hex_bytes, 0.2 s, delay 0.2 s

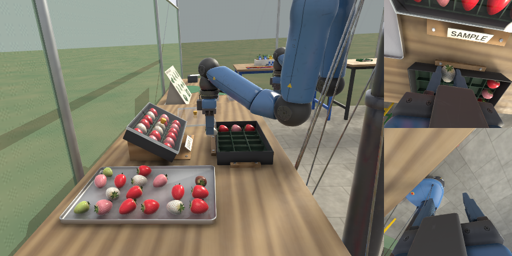R 432 331 1296, 1 100 0, 55 0 83, 71. L 52 332 905, -1 100 -1, 11 1 99, 32. Base. Camera 421, -2 34 94, 100 5 0

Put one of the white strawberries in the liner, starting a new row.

8008008008008008003FF717A3C8407FF8017D1ACB800800800
